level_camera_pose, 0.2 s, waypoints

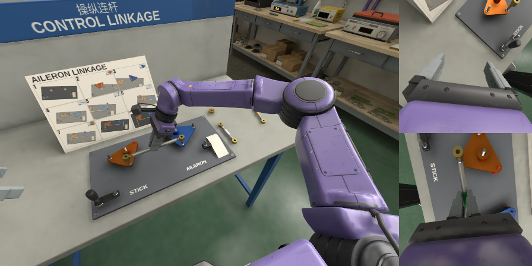R -163 456 381, -41 89 -20, -45 0 89, 12. L -497 394 207, 28 85 45, 85 0 -53, 94. Base. Head -20 46. Camera 543, 0 72 70, 100 0 0
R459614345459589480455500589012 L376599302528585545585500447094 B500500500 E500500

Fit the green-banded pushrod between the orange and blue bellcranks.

R459615345459589480456500590000
